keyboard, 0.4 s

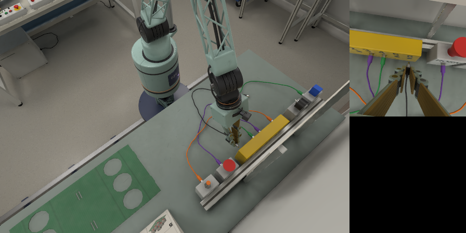R 193 878 339, 20 94 -26, -79 0 -62, 12. Base. Camera 953, -7 88 47, 100 8 0

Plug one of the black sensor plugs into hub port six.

> d3 s4 x12
